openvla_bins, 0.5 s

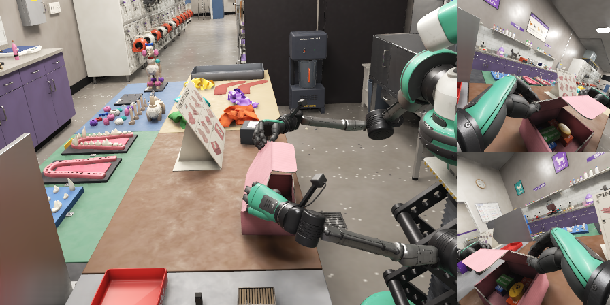R 122 -33 1312, -16 71 -69, -92 -35 -14, 0, tips 15 37 124, 20 50 124, 5 52 126, -12 53 122, -27 50 110. L 89 99 1028, 3 -3 100, 92 40 -2, 0, tips 15 -40 125, 21 -52 125, 4 -55 125, -12 -57 122, -27 -50 109. Base. Camera 1476, -5 -91 -40

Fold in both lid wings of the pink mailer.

132 132 124 110 191 116 0 128 129 127 128 129 128 128 128 128 128 127 127 128 128 128 132 127 131 139 95 73 0 128 128 128 128 128 128 128 128 128 128 128 128 128 128 128 128 128 128
